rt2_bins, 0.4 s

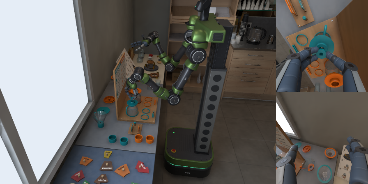R 597 -219 397, 85 40 -34, 42 -91 0, 126, tips 0 -75 146, 12 74 147, -12 74 147. L 529 290 173, -3 1 -100, 91 -41 -3, 16, tips 0 17 145, 12 -17 146, -12 -16 146. Base. Camera 248 1663 1075, 14 -84 -52, -99 -16 -1

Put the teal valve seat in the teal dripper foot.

0 128 128 128 128 128 128 0 128 128 128 128 128 128 128 128 128 128 128 117 128 128 128 252 128 128 128 128 128 128 128 128 128 128 128 128
